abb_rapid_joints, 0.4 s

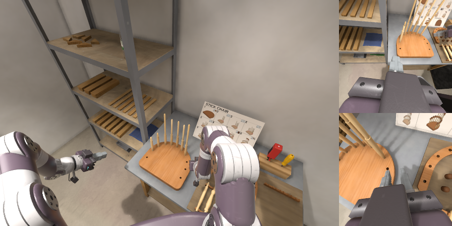R joints 13 46 63 77 -1 -47 2, 459 -277 900, 64 -13 -75, -23 -97 -2, 28. L joints 28 43 29 91 -93 -54 19, 510 224 1074, 50 -65 -57, -81 -59 -3, 0. Torso joints 894. Base. Camera 24 -17 1774, 71 -16 -69, -22 -98 0
T_ROB_R: MoveAbsJ [13.1,46.3,62.9,76.7,-1.2,-47.1,1.8], vmax, fine, tool0;
T_ROB_R: g_MoveTo 27.9;
T_ROB_L: MoveAbsJ [28.1,42.8,28.5,91.5,-93.0,-54.2,18.8], vmax, fine, tool0;
T_ROB_L: g_MoveTo 0.0;
Set_torso [893.6];
Set_base [0.0,0.0,0.0];

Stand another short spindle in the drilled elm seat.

T_ROB_R: MoveAbsJ [23.5,44.3,59.3,80.6,-0.8,-31.4,2.0], vmax, fine, tool0;
T_ROB_L: MoveAbsJ [28.1,42.8,28.5,91.5,-93.0,-54.1,18.8], vmax, fine, tool0;
T_ROB_L: g_MoveTo 0.4;
